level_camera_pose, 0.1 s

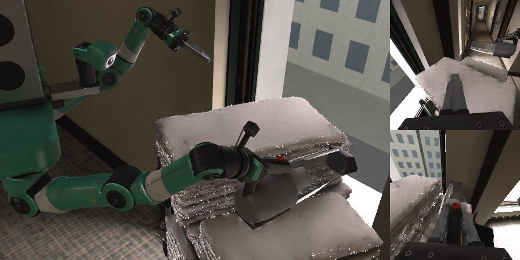R 210 645 817, 76 43 49, 54 0 -84, 25. L 41 591 1299, 80 40 -44, -48 0 -88, 0. Base. Camera 2256, 0 56 83, 100 0 0
R553661454576543549554500416025 L510648575580540456452500412000 B500500500

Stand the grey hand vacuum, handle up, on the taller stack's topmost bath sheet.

R553659454577541549554500416000
